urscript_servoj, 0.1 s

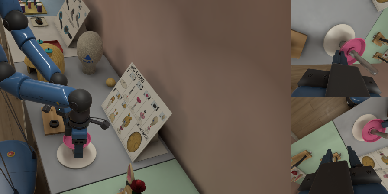R joints 35 19 83 0 -102 147, 465 -483 983, 0 0 -100, 3 100 0, 51. L joints -51 30 37 8 -40 75, 438 -251 853, 21 -40 -89, 44 -77 45, 4. Torso joints 845. Base. Camera 424 -1248 1826, 25 76 -60, 97 -20 15
servoj([0.6039, 0.3231, 1.4573, -0.0052, -1.7795, 2.5694]) # right
rq_move(118) # right
servoj([-0.8825, 0.5207, 0.6407, 0.1390, -0.7023, 1.3143]) # left
rq_move(244) # left
set_torso([0.845])
set_base([0.000, 0.000, 0.0000])

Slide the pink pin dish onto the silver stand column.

servoj([0.6043, 0.3240, 1.4553, -0.0052, -1.7785, 2.5690]) # right
servoj([-0.8843, 0.5252, 0.6316, 0.1386, -0.6980, 1.3156]) # left
rq_move(206) # left
set_base([0.000, 0.000, 0.0002])
